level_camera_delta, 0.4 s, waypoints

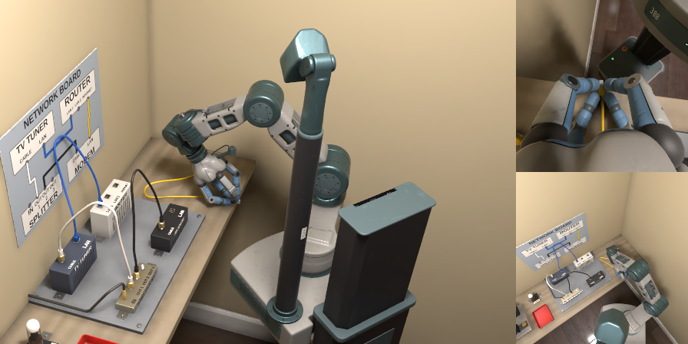R 14 1286 1559, 60 79 -7, -65 44 -62, 18, tips 0 -19 158, 19 0 158, 0 19 157, -19 0 158. Base. Camera 1312, 4 61 79, 100 -7 0

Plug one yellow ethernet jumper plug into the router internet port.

R555515489499500500501t500499499i500500500m500500500r499500501 B500500500
